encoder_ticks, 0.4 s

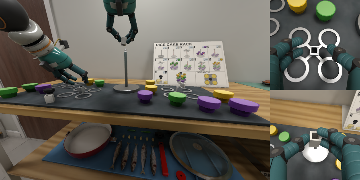R joints 130 44 -84 104 -120 88 4, 597 -10 232, 77 -8 -63, -7 -100 3, 13, tips 0 -17 145, 12 12 146, -12 14 146. L joints 110 77 -94 120 -131 49 -17, 591 186 68, 66 -18 -73, -26 -97 0, 44, tips 0 31 146, 12 -30 147, -12 -30 147. Torso joints 417. Camera 193 -10 143, 95 -10 -30, -11 -99 0
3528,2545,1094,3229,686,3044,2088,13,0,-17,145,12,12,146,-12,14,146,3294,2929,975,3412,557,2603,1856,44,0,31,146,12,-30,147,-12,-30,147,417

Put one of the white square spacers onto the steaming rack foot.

3527,2551,1131,3215,778,3056,2072,0,0,-13,144,12,11,146,-12,8,144,3293,2928,975,3412,557,2603,1856,44,0,31,146,12,-30,147,-12,-30,147,417
